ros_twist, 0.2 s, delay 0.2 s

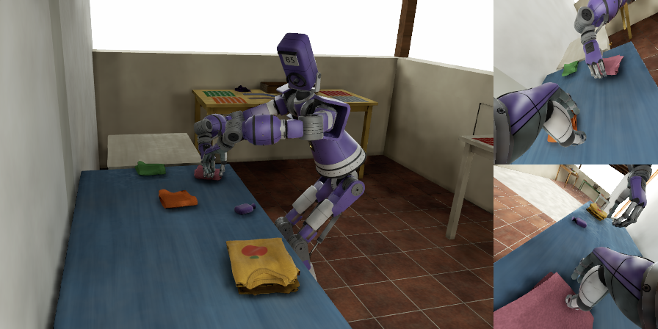R 552 28 839, -1 -1 -100, 1 100 -1, 32, tips 15 23 124, 21 70 126, 4 70 125, -12 71 121. L 578 283 943, 0 0 -100, -52 85 -1, 36, tips 14 -21 124, 21 -72 125, 4 -72 126, -13 -73 121. Base. Camera 946 1940 1560, -27 -91 -32, -96 27 5

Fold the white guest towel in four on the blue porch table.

right_twist: {linear: {x: -0.021, y: -0.049, z: 0.111}, angular: {x: 0.00, y: 0.00, z: -0.22}}
right_gripper: {position: 0.032}
right_thumb: {thumb_x: 0.000, thumb_y: 0.000, thumb_z: 0.000}
right_index: {index_x: 0.000, index_y: 0.000, index_z: 0.000}
right_middle: {middle_x: 0.000, middle_y: 0.000, middle_z: 0.000}
right_ring: {ring_x: 0.000, ring_y: 0.000, ring_z: 0.000}
left_twist: {linear: {x: 0.000, y: 0.000, z: 0.000}, angular: {x: 0.00, y: 0.00, z: 0.00}}
left_gripper: {position: 0.036}
left_thumb: {thumb_x: 0.000, thumb_y: 0.000, thumb_z: 0.000}
left_index: {index_x: 0.000, index_y: 0.000, index_z: 0.000}
left_middle: {middle_x: 0.000, middle_y: 0.000, middle_z: 0.000}
left_ring: {ring_x: 0.000, ring_y: 0.000, ring_z: 0.000}
cmd_vel: {linear: {x: 0.000, y: 0.000}, angular: {z: 0.00}}
